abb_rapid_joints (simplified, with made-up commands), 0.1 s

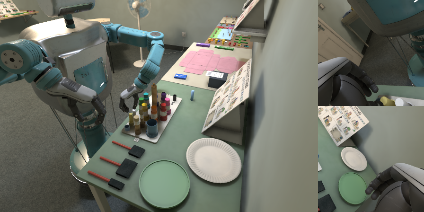R joints 119 77 -85 113 94 -74 16, 488 -333 1073, 0 0 -100, 92 39 0, 36, tips 15 21 124, 22 72 125, 4 72 125. L joints 96 12 -95 85 120 -69 -69, 409 -40 880, -1 2 -100, 70 72 1, 19, tips 15 -30 124, 21 -62 125, 3 -66 125. Torso joints 238. Base. Camera 854 -592 1419, -37 71 -61, 89 45 -1
T_ROB_R: MoveAbsJ [119.3,77.0,-84.7,113.0,93.8,-73.9,15.5], v10, fine, tool0;
T_ROB_R: g_MoveTo 35.8;
T_ROB_R: Set_thumb [15.3,21.3,124.5];
T_ROB_R: Set_index [21.5,72.1,125.2];
T_ROB_R: Set_middle [4.1,72.1,125.2];
T_ROB_L: MoveAbsJ [95.9,12.3,-94.8,84.8,120.4,-69.1,-69.3], v10, fine, tool0;
T_ROB_L: g_MoveTo 19.0;
T_ROB_L: Set_thumb [15.0,-29.9,124.3];
T_ROB_L: Set_index [21.0,-61.8,125.0];
T_ROB_L: Set_middle [3.4,-66.0,125.3];
Set_torso [237.7];
Set_base [0.0,0.0,0.0];

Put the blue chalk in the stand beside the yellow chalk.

T_ROB_R: MoveAbsJ [119.4,76.9,-84.6,113.0,93.9,-74.0,15.5], v10, fine, tool0;
T_ROB_R: g_MoveTo 36.4;
T_ROB_R: Set_thumb [15.4,20.8,124.5];
T_ROB_R: Set_middle [4.2,71.3,125.2];
T_ROB_L: MoveAbsJ [98.5,17.2,-93.1,84.4,122.1,-70.4,-67.2], v300, fine, tool0;
T_ROB_L: g_MoveTo 33.7;
T_ROB_L: Set_thumb [15.0,-22.1,124.3];
T_ROB_L: Set_index [20.9,-70.2,125.7];
T_ROB_L: Set_middle [4.4,-71.0,125.3];
Set_base [0.3,0.0,0.0];
